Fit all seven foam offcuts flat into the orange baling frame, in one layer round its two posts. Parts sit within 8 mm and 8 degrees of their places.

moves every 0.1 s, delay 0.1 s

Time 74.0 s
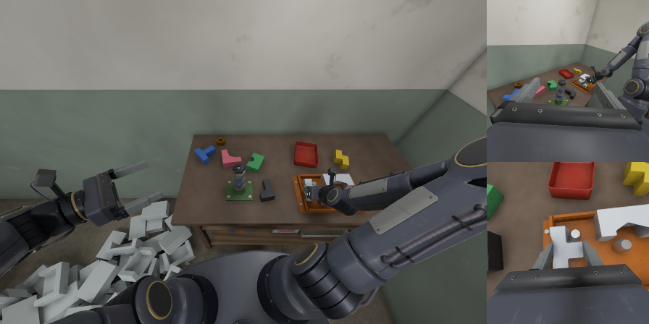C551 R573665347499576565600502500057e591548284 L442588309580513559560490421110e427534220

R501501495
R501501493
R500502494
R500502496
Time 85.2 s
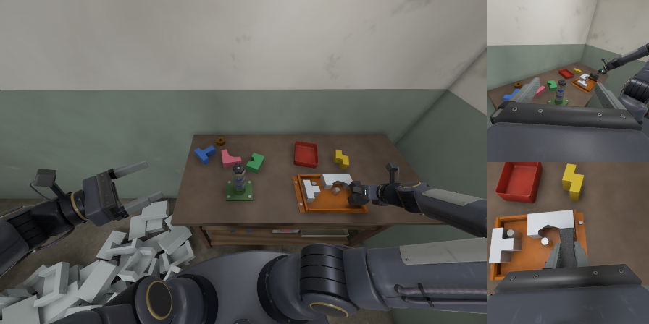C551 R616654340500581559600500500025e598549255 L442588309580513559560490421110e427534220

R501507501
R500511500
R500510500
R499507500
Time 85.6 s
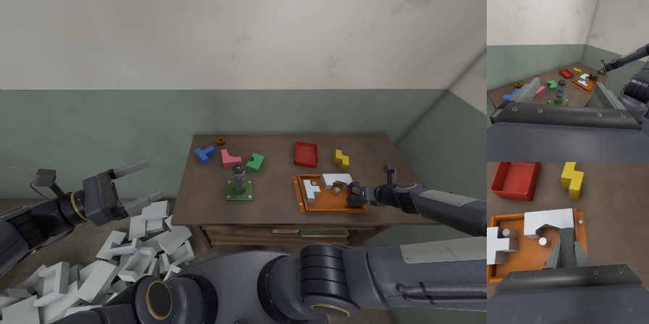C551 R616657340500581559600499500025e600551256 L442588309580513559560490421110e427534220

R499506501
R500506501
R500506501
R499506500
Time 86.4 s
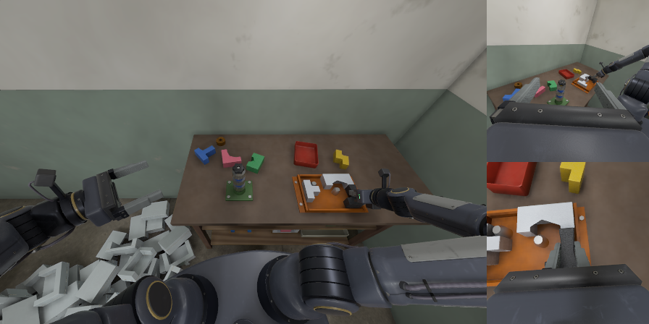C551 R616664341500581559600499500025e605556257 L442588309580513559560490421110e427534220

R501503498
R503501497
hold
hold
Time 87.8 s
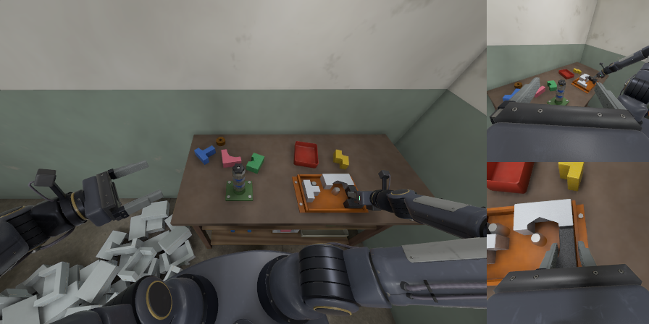C551 R617664340500581559600499501039e606557257 L442588309580513559560490421110e427534220

R496468499500499500540
R489457500499498500540
R479452499498495500540
R474459500498494500540
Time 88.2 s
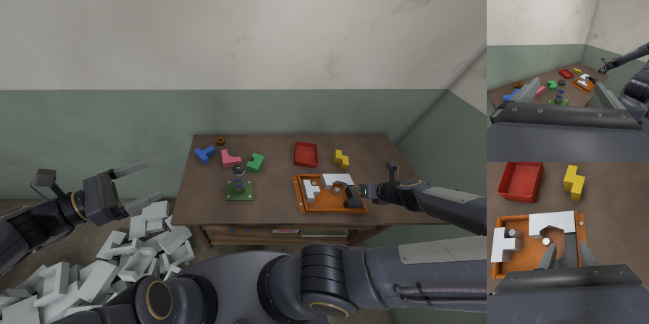C551 R614650340499582558600499502052e596548255 L442588309580513559560490421110e427534220

R475473500498494500540
R479484501498494500537
R480486501498494500500e478489505
R481487500499495500500e485493497
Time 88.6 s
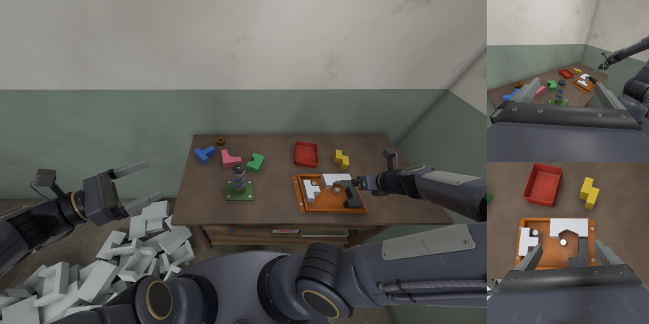C551 R605640340495584555599499511109e581538257 L442588309580513559560490421110e427534220

R473486500498493500500e494498486
R460482503497489500500
R449480506496485499500
R443481509496483499500
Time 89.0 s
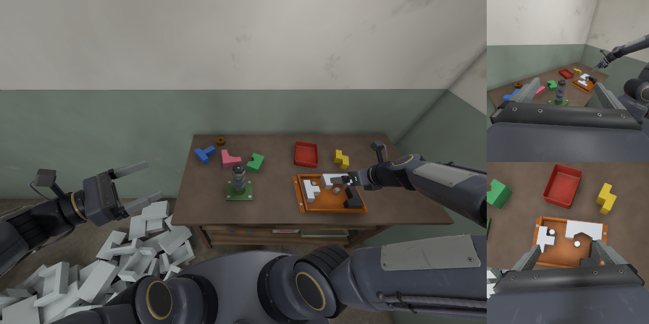C551 R591633341489586551597499523110e577536253 L442588309580513559560490421110e427534220

R443486512497483499500
R443490514497482499500
R442493517498481499500
R443496520498480500500
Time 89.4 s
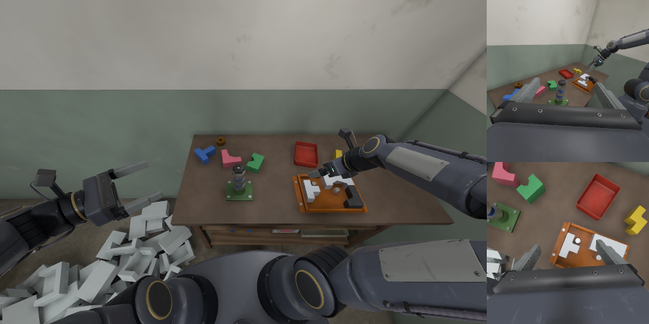C551 R568628346479588542588499547110e576536254 L442588309580513559560490421110e427534220

R444498522499480500500
R446500524499480500500
R446502526500480500500
R448505527501480501500
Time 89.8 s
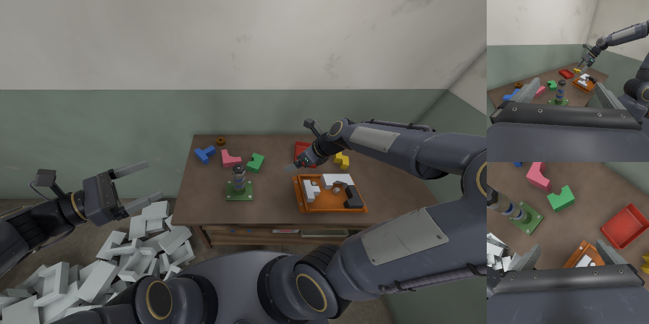C551 R545628356469589532572500570110e570534268 L442588309580513559560490421110e427534220

R449506528502480502500
R451507529502480503500
R453509529502480503500
R452511530502480504500
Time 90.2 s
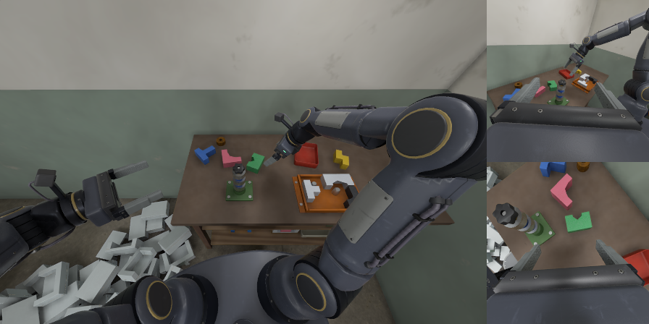C551 R524631368459588523548500587110e560535287 L442588309580513559560490421110e427534219

R453512530502480504500
R454513528502481505500
R453516527502481506500
R452518526501481507500
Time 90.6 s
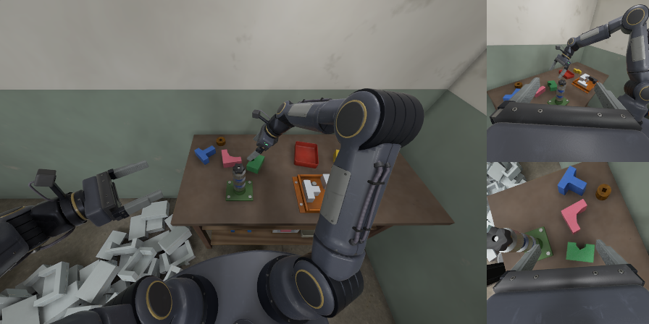C551 R504637380449585511522500598110e551543306 L442588309580513559560490421110e427534219

R453520525501481507500
R454522523501482508500
R457525520500484508500
R464526515500487507500
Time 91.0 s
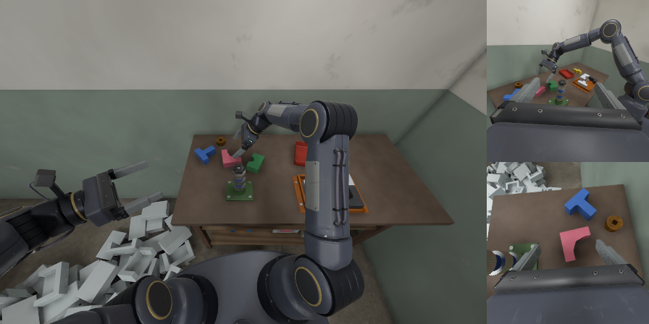C551 R484646390439579496494500600110e543559324 L443588309580513559560490421110e427534219

R475523510500491505500
R487518505
R495511501500498501500
hold
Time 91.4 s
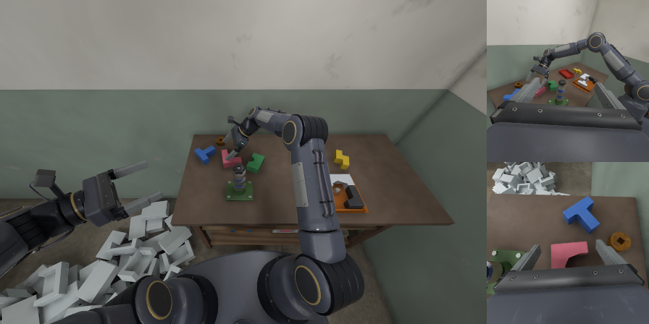C551 R475655394435576489483501599110e537575334 L443588309580513559560490421110e427534219

R501500500
hold
R501500499
R500501499
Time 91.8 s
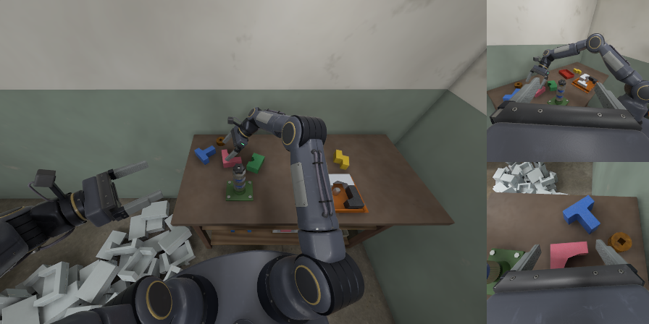C551 R475656394435575488482500598110e537576335 L443588309580513559560490421110e427534219

R498504499
R496508499501501500500
R494514498
R495517498
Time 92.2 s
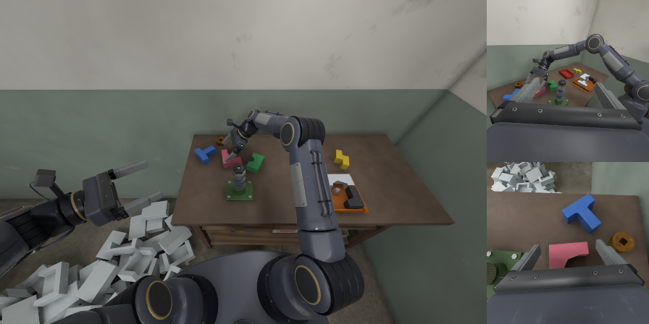C551 R474658394435576489483500599110e537577335 L443588309580513559560490421110e427534219

R497519498
R499517499
R500512499
R501506499
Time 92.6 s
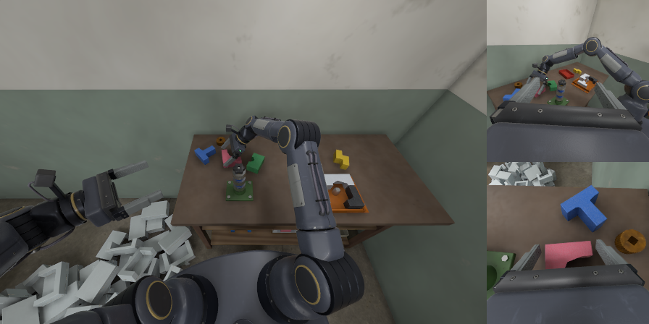C551 R472666393435576489483500599110e536581337 L443588309580513559560490421110e427534219

R501502499
hold
R500499499500500500476
hold
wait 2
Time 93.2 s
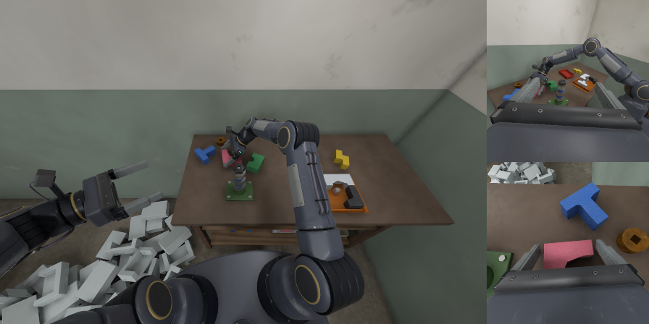C551 R472667393435576489483500599110e536582337 L443588309580513559560490421110e427534219

hold
hold
R501499500
R501492499
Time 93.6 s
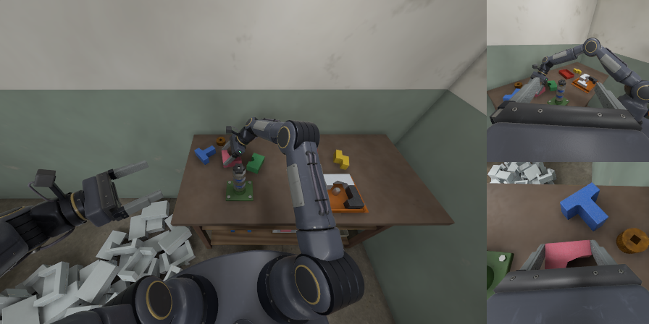C551 R472667393435576489483500599087e536582337 L443588309580513559560490421110e427534219

R502484499500501501500
R505470498500505502500
R509459497500509503500
R514456495500513504500
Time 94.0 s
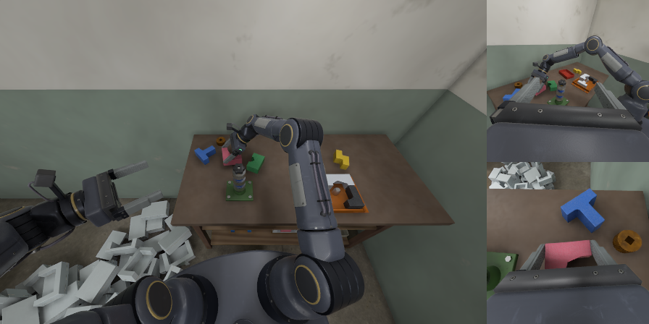C551 R473661393434575491486500599087e537577335 L443588309580513559560490421110e427534219

R519461494500517504500
R521469494500519505500
R522474495500519505500
R522478495500519505500
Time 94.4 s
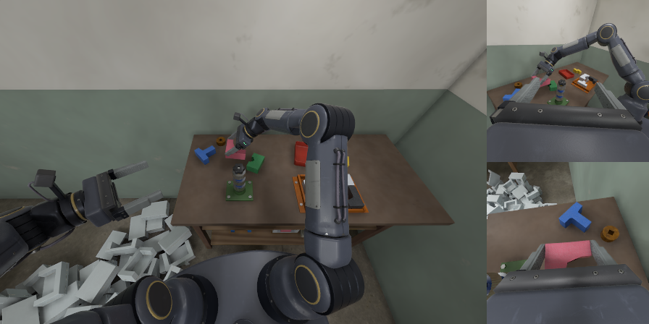C551 R480645392430571507509499600087e546561326 L443588309580513559560490421110e427534219

R522481495501519504500
R522484494501519504500
R524485494502520504500
R523486495502520503500
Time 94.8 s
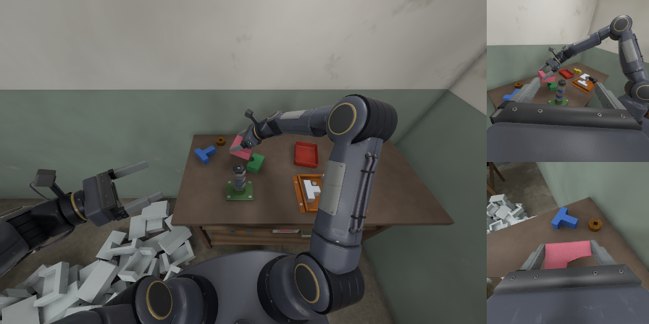C551 R489637390430566527536500593087e555551316 L443588309580513559560490421110e427534219

R523486495502520503500
R523488494502519503500
R524490494502519502500
R519492495501515501500
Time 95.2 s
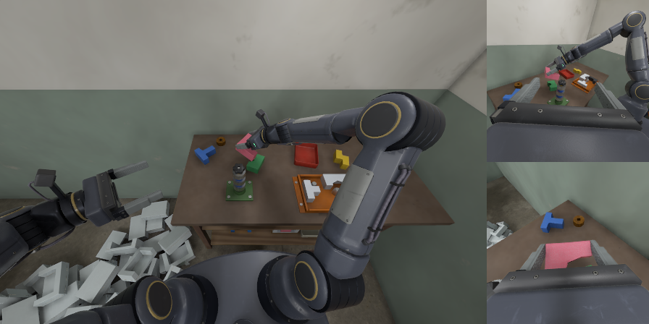C551 R499632388438562549561500579087e564546306 L443588309580513559560490421110e427534219

R514494496501511501500
R511496497501509501500
R510499496500508500500e526509497
R512497495500509500500e535516498
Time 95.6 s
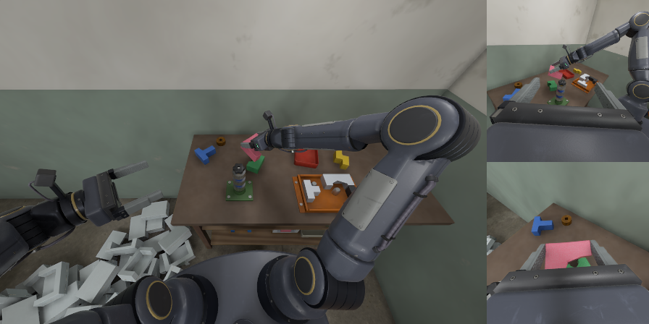C551 R505629386447560560575500566087e571545301 L442588309580513559560490421110e427534220

R518494495501513501500e538518496
R524492494502518502500e531513491
R524490494503519502500e517504489
R524492493502520501500e508499489
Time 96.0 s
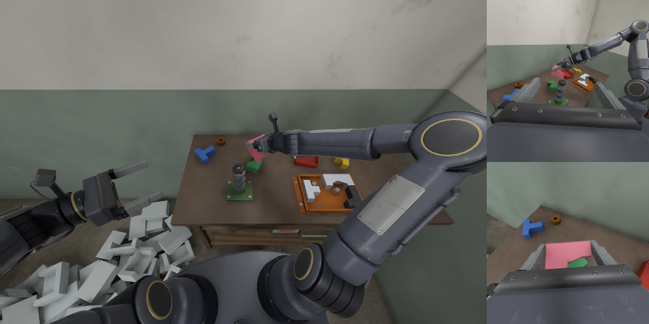C551 R513628385459559569586500551087e584551298 L442588309580513559560490421110e427534219

R525494492501520500500
R525496492501520500500
R526495492501520500500
R527496491500520500500
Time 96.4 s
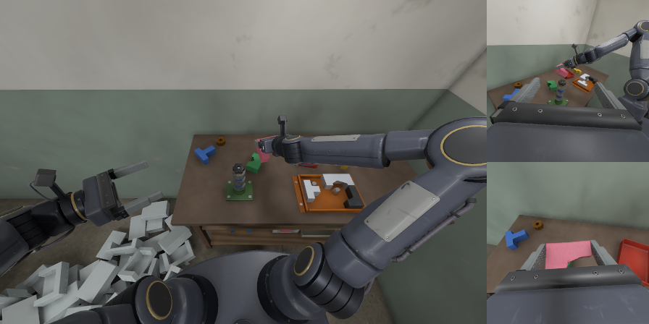C551 R523625382480557580597500525087e586549294 L442588309580513559560490421110e427534220

R527497490499520500500
R526498490500520500500
R526499490500520500500
R526499490499520500500
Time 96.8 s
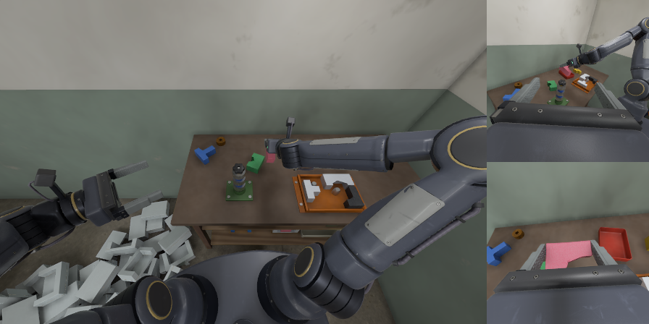C551 R534624378503557582600500496087e584546291 L442588309580513559560490421110e427534220

R527500490498520500500
R526500489499520500500
R526501489499521500500
R525502489498520501500
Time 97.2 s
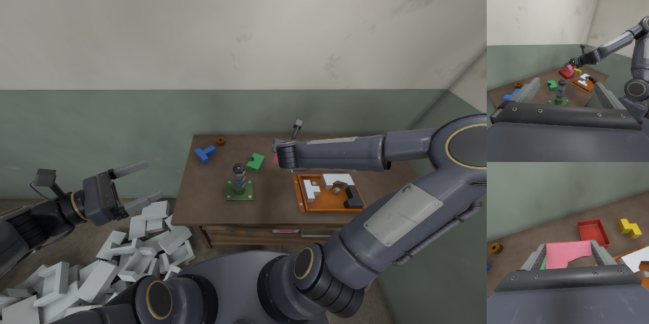C551 R545624374526558577595500468087e582545292 L442588309580513559560490421110e427534220

R526503489498520501500
R526503488498520501500
R525504488498520501500e502505508
R525504487498520502500e503506508
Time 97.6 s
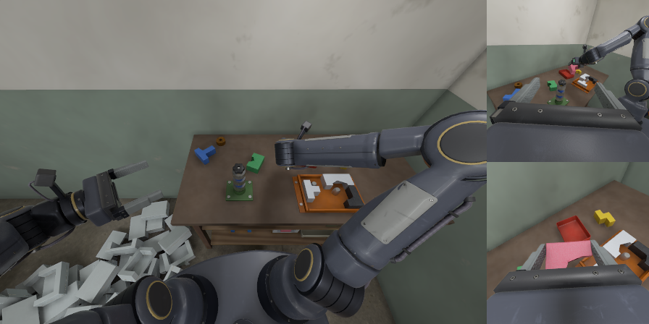C551 R556625370546560565582500442087e581546294 L442588309580513559560490421110e427534219

R525506487497520502500e502505507
R524506487498520502500e501504507
R523508487498520503500
R524509487498520503500
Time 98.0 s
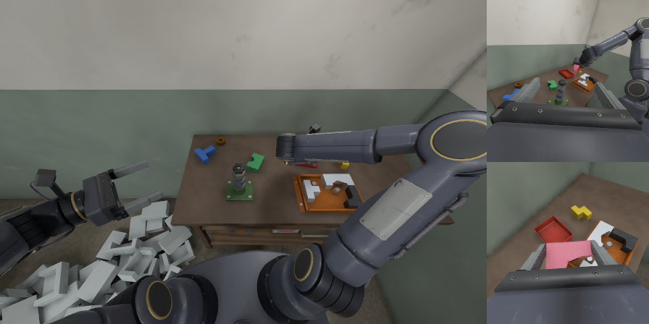C551 R566628365560564548562500422087e582548297 L442588309580513559560490421110e427534220

R524511487498520504500
R522513487498519504500
R521515487498519504500
R522519486498520504500
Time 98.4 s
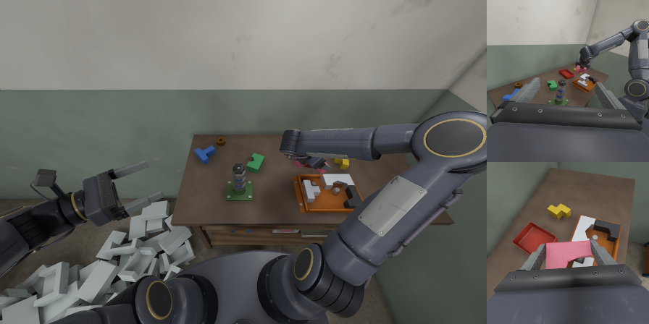C551 R575633360568568527538500407087e583550299 L442588309580513559560490421110e427534220

R521523487499520505500
R520529488499519505500
R516534490500515504500e512519513
R512534493500510503500e511521514
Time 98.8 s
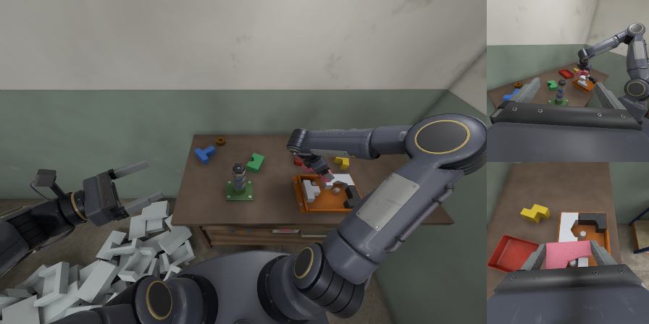C551 R584642355568573506510499400087e586555303 L442588309580513559560490421110e427534220

R506526495500505502500
R502515497
R500506498
hold
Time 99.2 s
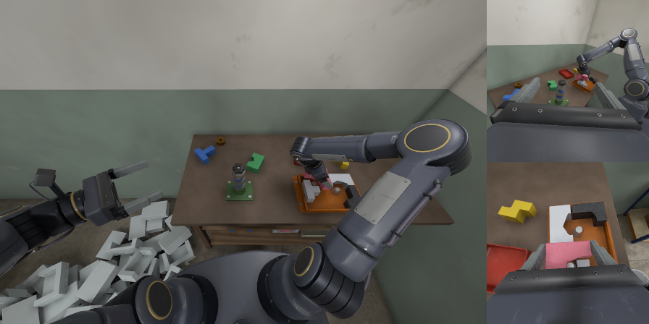C551 R587653353566575500500499400087e589561307 L442587309580513559560490421110e427534219

hold
R499499500
R499500501501500501500
R499502501501499502500
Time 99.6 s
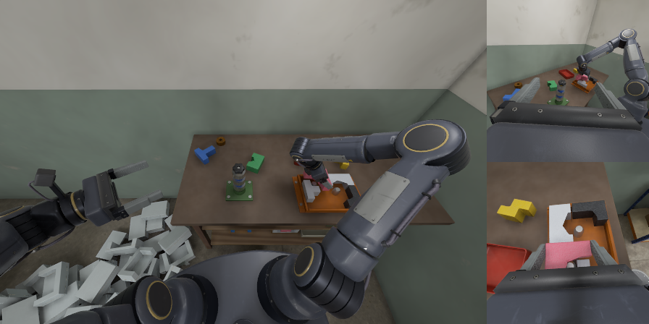C551 R587654353566575500501499400087e589561307 L442587309580513559560490421110e427534219

R500506500
R500509499
R500512499
R500511498
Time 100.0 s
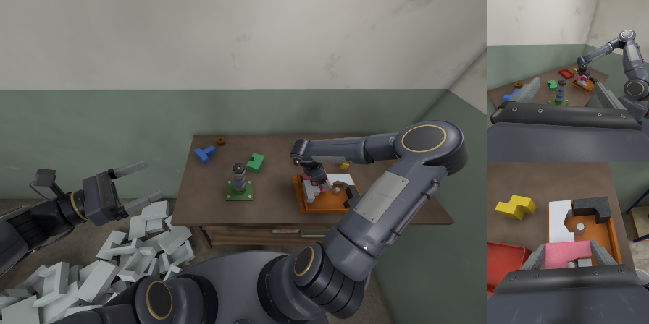C551 R587657354564577501501500400087e590562308 L442588309580513559560490421110e427534219

R501509498
R500508498
R500508499
R500509499
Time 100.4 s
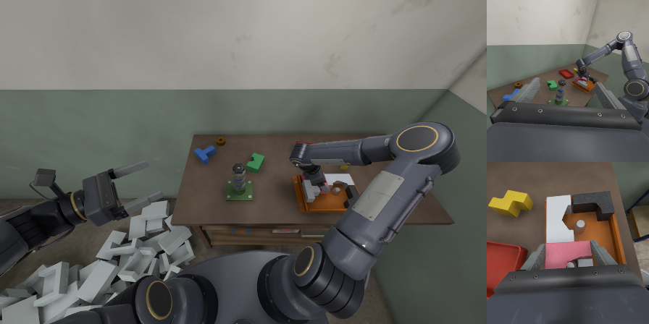C551 R587661353564577501501500400087e590565310 L442587309580513559560490421110e427534219

R500508499
R500506499
R498503499
R497501499
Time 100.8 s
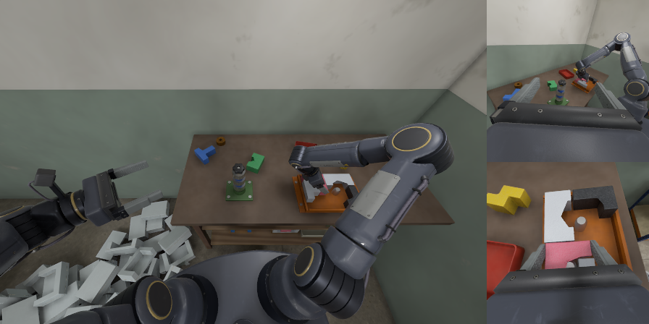C551 R587665353564577501501500400087e591567312 L442587309580513559560490421110e427534219

hold
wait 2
R500499499500500500516
hold
hold
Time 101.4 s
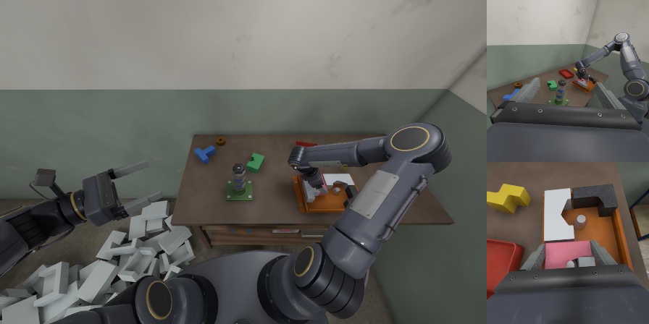C551 R587665353564577501501500400087e590567313 L442587309580513559560490421110e427534219

hold
hold
hold
R500497499
R500492499
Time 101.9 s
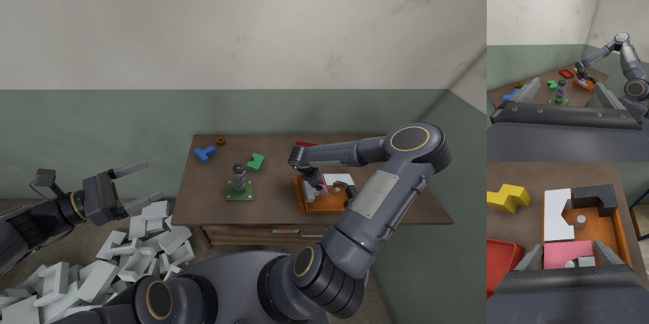C551 R587665353564577501501500400103e590567313 L442588309580513559560490421110e427534219

R502484502500501500482
R505476506500502501500e502488488
R512474515501504504500e505491487
R522479527501506507500
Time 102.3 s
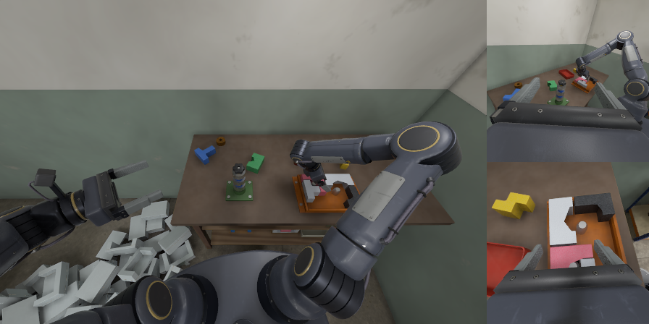C551 R588658355563577500499500400096e590564310 L442588309580513559560490421110e427534219

R529486536501508508500
R532491540501509509500
R533494541501509509500
R532496541502509509500
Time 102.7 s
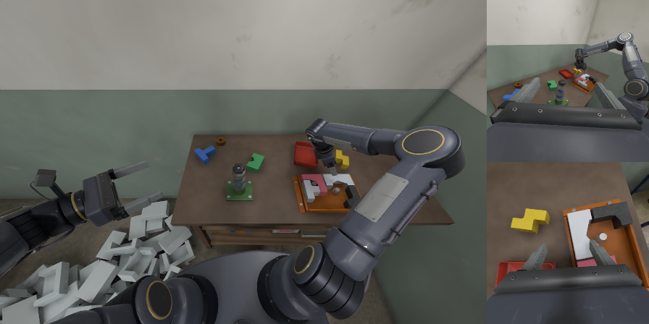C551 R600653370553585493488500401085e593566309 L442588309580513559560490421110e427534219

R532499542502509509500
R532501543503509509500
R530504540503509508500
R525506533503507507500
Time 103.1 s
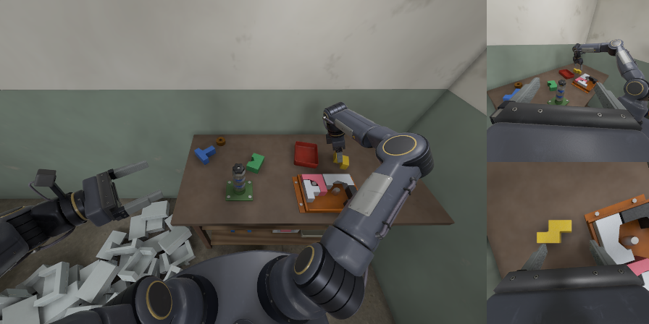C551 R613653388540591489474500403085e594578317 L442588309580513559560490421110e427534219

R518507524502505505500
R511507514502503502500
R504506507501502501500
R501502502
